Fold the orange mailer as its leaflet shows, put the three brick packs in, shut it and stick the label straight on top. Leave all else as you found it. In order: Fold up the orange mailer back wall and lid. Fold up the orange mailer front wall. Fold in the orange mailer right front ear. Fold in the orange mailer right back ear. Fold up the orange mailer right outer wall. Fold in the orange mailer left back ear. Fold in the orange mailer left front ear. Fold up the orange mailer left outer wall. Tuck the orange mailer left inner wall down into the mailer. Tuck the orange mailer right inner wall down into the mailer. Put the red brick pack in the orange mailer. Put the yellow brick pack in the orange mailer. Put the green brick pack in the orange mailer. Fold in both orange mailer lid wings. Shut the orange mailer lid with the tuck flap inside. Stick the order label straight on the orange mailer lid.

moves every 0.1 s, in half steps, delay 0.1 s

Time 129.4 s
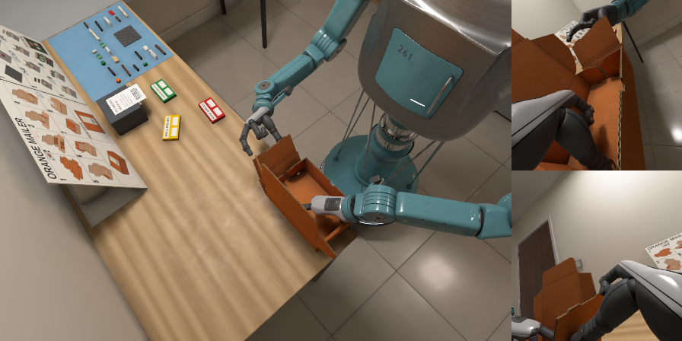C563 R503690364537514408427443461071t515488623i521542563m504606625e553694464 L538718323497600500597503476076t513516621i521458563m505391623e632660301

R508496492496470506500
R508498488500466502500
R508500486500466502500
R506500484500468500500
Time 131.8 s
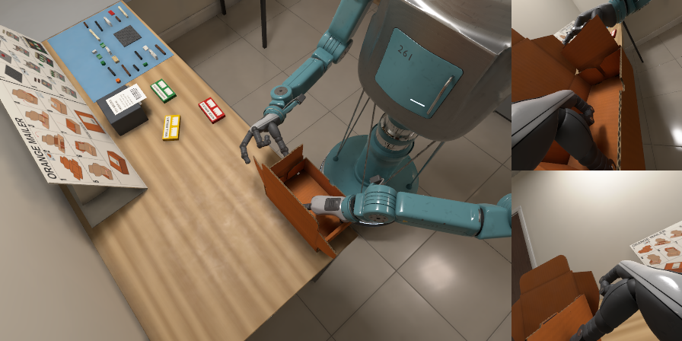C563 R502690355521515403412460475072t515487623i521542563m504606625e558695463 L538718323497600500597503476076t513516621i521458563m505391623e632660301

hold
hold
R498504496
hold
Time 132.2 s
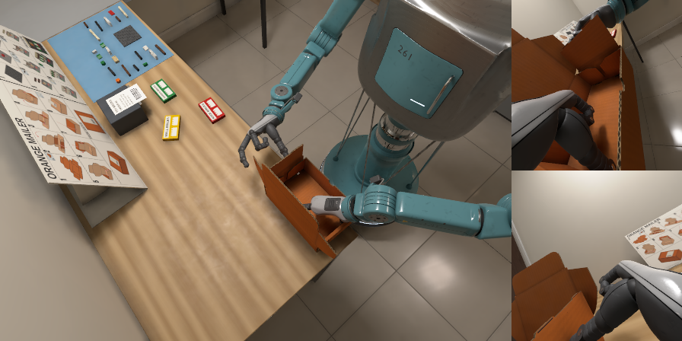C563 R502691355523516404409469473071t515487623i521542563m504606625e550693468 L538718323497600500597503476076t513516621i521458563m505391623e632660301

hold
R494510494504500490500
R492516490509500478500
R490520492511498470500
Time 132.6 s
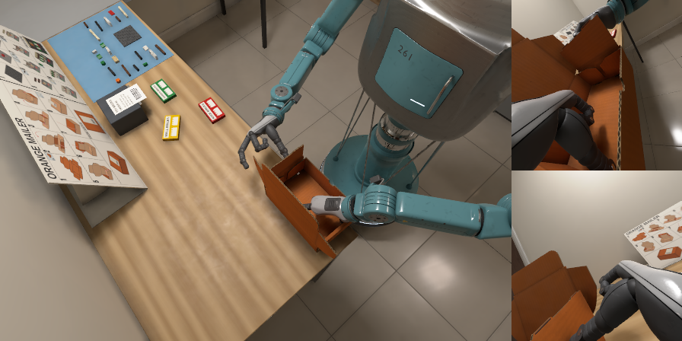C563 R501693354525517405407476472071t515487623i521542563m504606625e542689471 L538718323497600500597503476076t513516621i521458563m505391623e632660301

R490524494513494468500
R492524492515488470500
R492524490517484472500
R494522486517480474500
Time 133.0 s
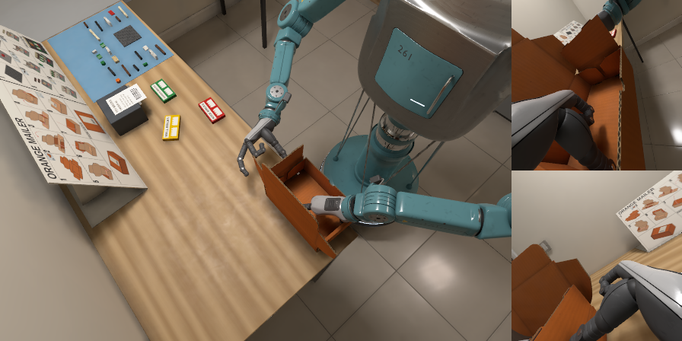C563 R500697353534519408406497465071t515487623i521542563m504606625e526678474 L538718323497600500597503476076t513516621i521458563m505391623e632660301

R498520484517480474500
R501518482519480475500
R501518482519480475500
R502516484517478478500
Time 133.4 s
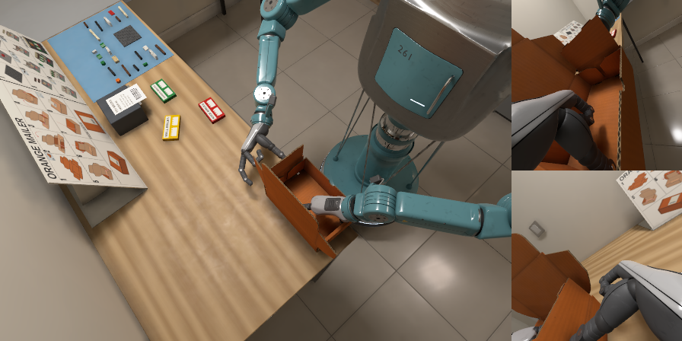C563 R501700350551522417414520453072t515487623i521542563m504606625e513666469 L538718323497600500597503476076t513516621i521458563m505391623e632660301

R507514482515474482500e481476463
R509512482512470486500e491492462
R511512480512468488500e495498456
R515510480512468490500
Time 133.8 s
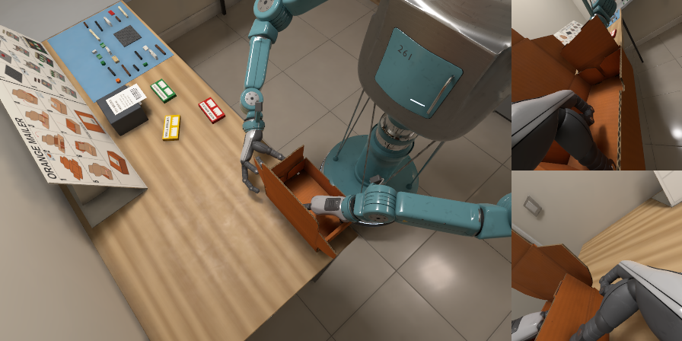C563 R504703348571522433431536438071t515488623i521542563m504606625e508660459 L538718323497600500597503476076t513516621i521458563m505391623e632660301

R517506480510468492500
R510504488506480494500
R504504494
hold
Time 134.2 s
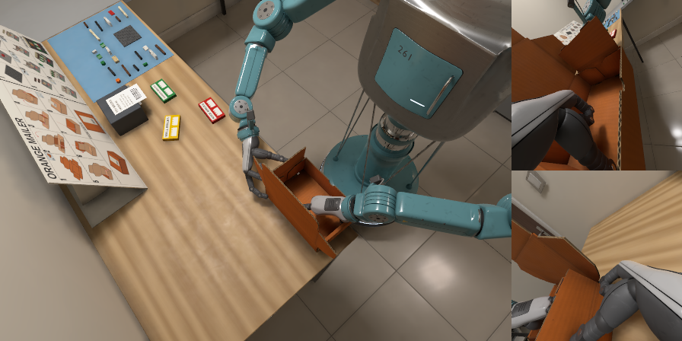C563 R507703346581521446442542430071t515488623i521542563m504606625e507660452 L538718323497600500597503476076t513516621i521458563m505391623e632660301

hold
hold
Re508510502
R498502498e516524502
Re520532503
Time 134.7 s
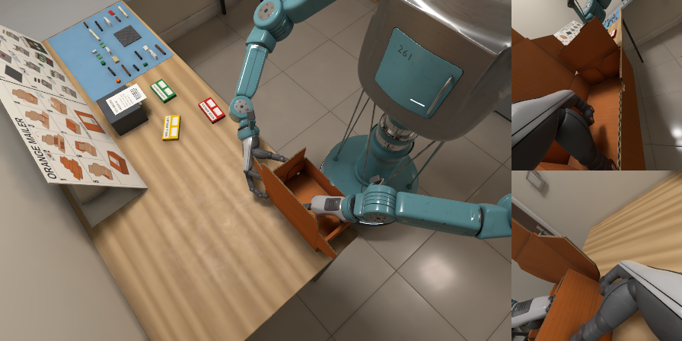C563 R507703346581521446442542430071t515488623i521542563m504606625e508660452 L538718323497600500597503476076t513516621i521458563m505391623e632660301

Re520532501
Re522532499
Re524534497
Re528534495
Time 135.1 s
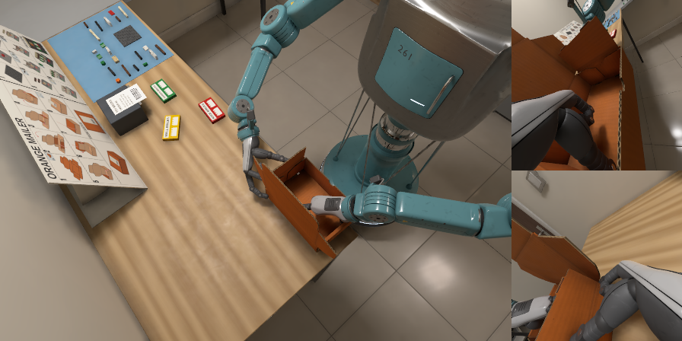C563 R507703346581521446442542430071t515488623i521542563m504606625e513667452 L538718323497600500597503476076t513516621i521458563m505391623e632659301

Re528534491
Re530532491
R510504494504508502500e528530505
R520506491508516504500
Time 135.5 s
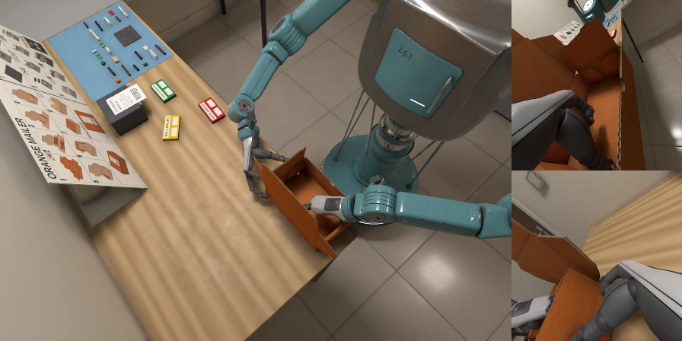C563 R507704346581522445442542431071t515488623i521542563m504606625e519674451 L538718323497600500597503476076t513516621i521458563m505391623e632660301

R524508489508522510500
R526512487507524518500
R524512487509520524500
R520512491513514526500
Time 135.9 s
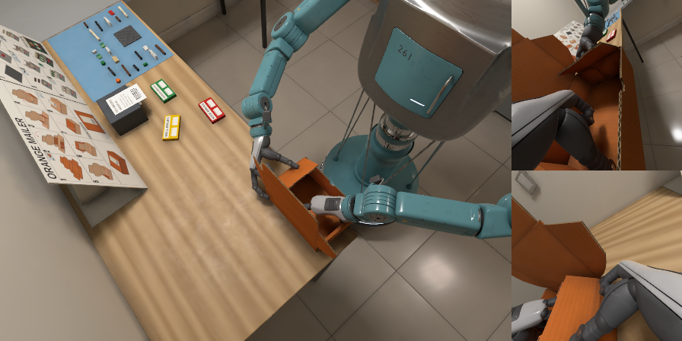C563 R511705344568533435427539444073t516487623i521542563m505608625e521676457 L538718323497600500597503476076t513516621i521458563m505391623e632660301

R514514494515512528500
R512514496517510531500
R508512498519508531500
R504512498521506529500
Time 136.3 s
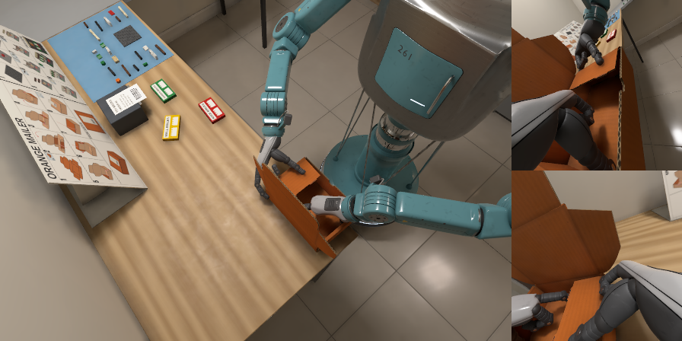C563 R513707343552555435415526454074t517487623i521542563m505609625e522678457 L538718323497600500597503476076t513516621i521458563m505391623e632660301

R504512500523506527500
R504512500523506527500
R500510502525506525500
R500510502529506523500
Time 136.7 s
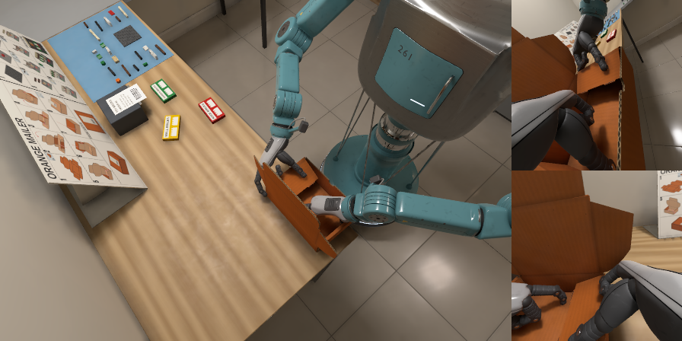C563 R513709344539572442410517461074t517486623i521542563m505609625e524679454 L538718323497600500597503476076t513516621i521458563m505391623e632660301

R504510504531504523500
R508512506529504521500
R506510504520502513500m500499500
Rm500499500
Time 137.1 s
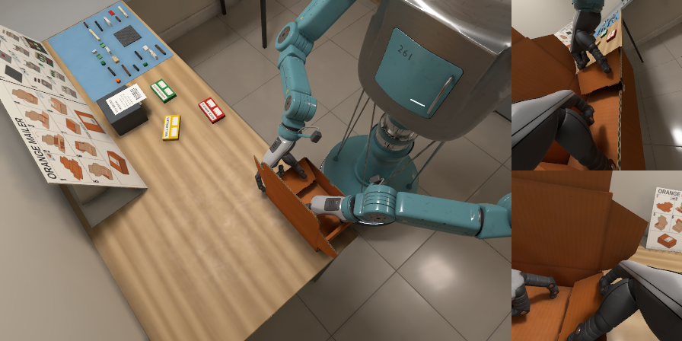C563 R513709346525586456406511467072t519488623i521542563m504607625e523678448 L538718323497600500597503476076t513516621i521458563m505391623e632660301

hold
R500510500502498502500
hold
hold
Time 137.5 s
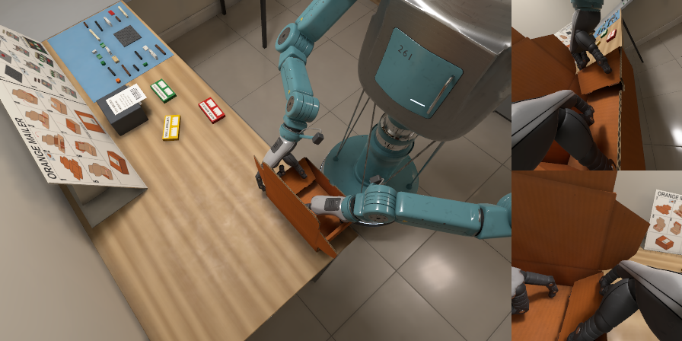C563 R513710346524587458406510468071t519488623i521542563m504606625e524678447 L538718323497600500597503476076t513516621i521458563m505391623e632660301

R502510500508506512500e500500492
R502512502513512524500
R502510500515514528500
R502510502515516528500
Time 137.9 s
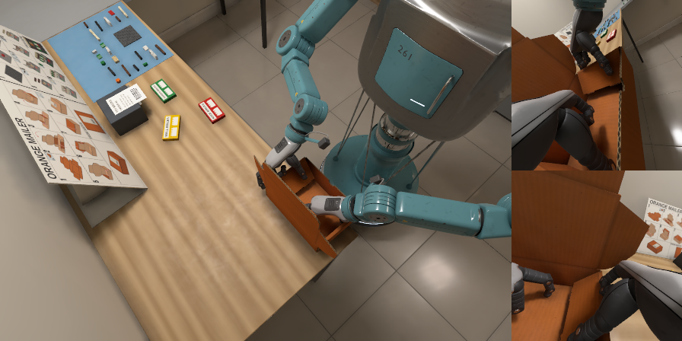C563 R513710346512591461403502474072t519487623i521542563m504606625e524678444 L538718323497600500597503476076t513516621i521458563m505391623e632660301

R502510502515518526500
R502512502515518526500
R502510502515514528500
R502508500517510529500
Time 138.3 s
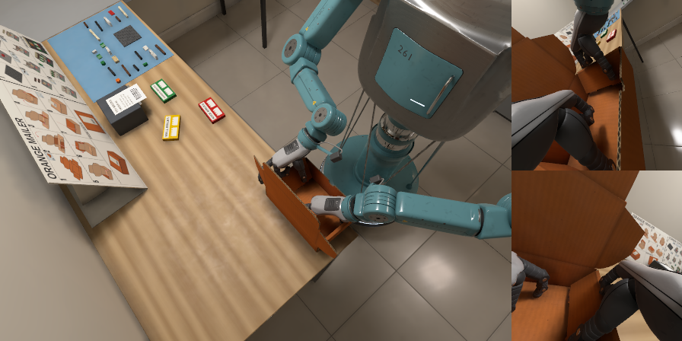C563 R513711347490595470402485487073t518486622i521542563m504606625e528679437 L538718323497600500597503476076t513516621i521458563m505391623e632660301

R504506496517504529500
R504504494517498531500
R504504492519494531500e503490474
R504504492519492531500e503488472
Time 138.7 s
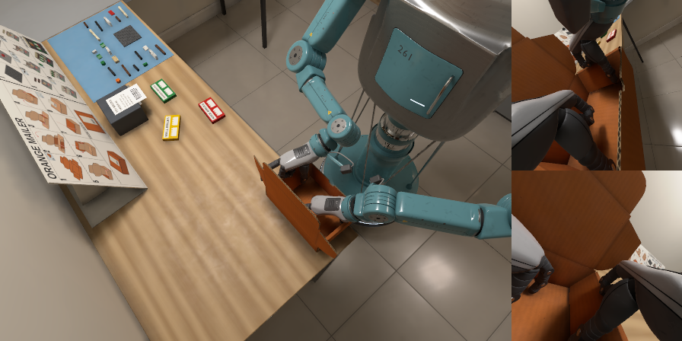C563 R513711347466593483408464485072t517487623i521542563m504606625e531679429 L538718323497600500597503476076t513516621i521458563m505391623e632660301

R506502488519494533500e507490472
R504500490517494531500
R496500500513496520500
R486500512510500510500
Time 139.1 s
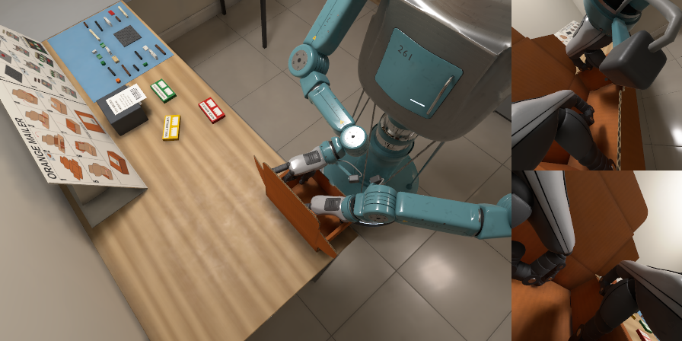C563 R514710346450586491417449477073t517486622i521542563m504606625e533677425 L538718323497600500597503476076t513516621i521458563m505391623e632660301

R484500516510502506500
R481498517512502508500
R481498517514500510500
R481496517516500512500
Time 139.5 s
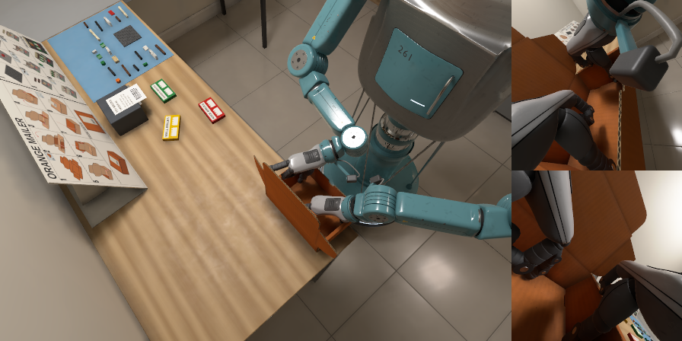C563 R512709349445583497420446475077t527482621i521542563m504606625e532677425 L538718323497600500597503476076t513516621i521458563m505391623e632660301

R481496519518500513500
R481496519518498511500
R484498516
hold
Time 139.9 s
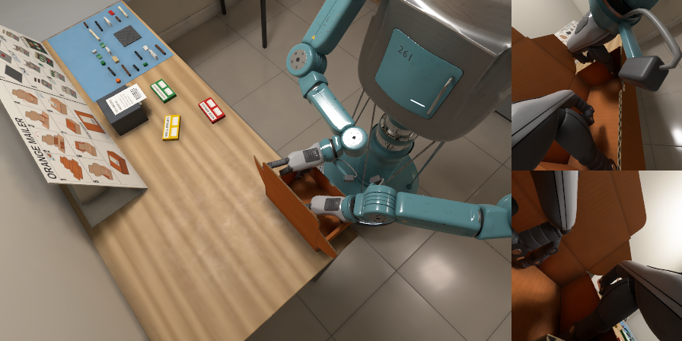C563 R510707352439579505424443470077t530482620i521542563m504606625e531676425 L538718323497600500597503476076t514516621i521458563m505391623e632660301

hold
hold
R496502500500498488500
R498502494495496474500
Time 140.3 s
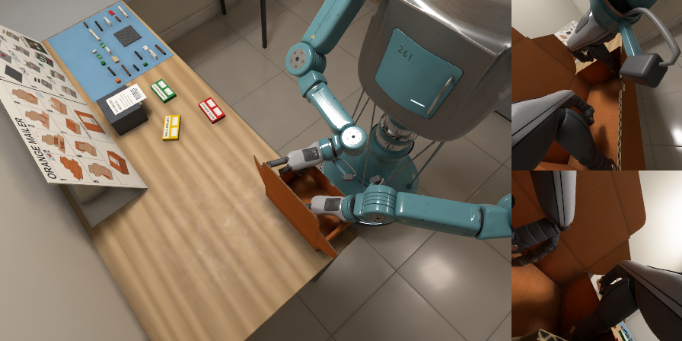C563 R510707352439579505423443470077t529482621i521542563m504606625e531676425 L538718323497600500597503476076t514516621i521458563m505391623e632660301

R498502492491494466500
R498506494491494466500e483496518
R498510496493496470500
R498512496495496474500
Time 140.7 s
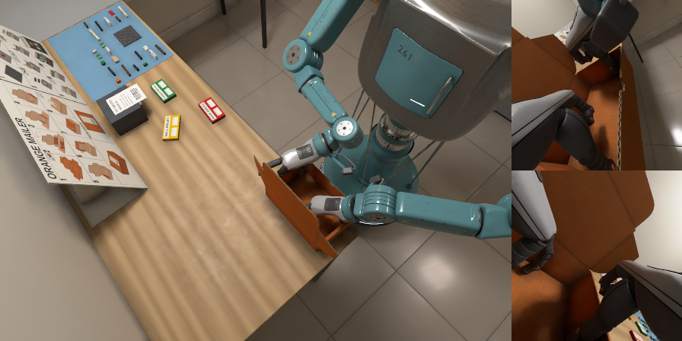C563 R511708351459591498413460471072t519487623i521542563m504606625e529676428 L538718323497600500597503476076t513516621i521458563m505391623e632660301

R498518498496498484500
R498524498
R498530498
R498534498
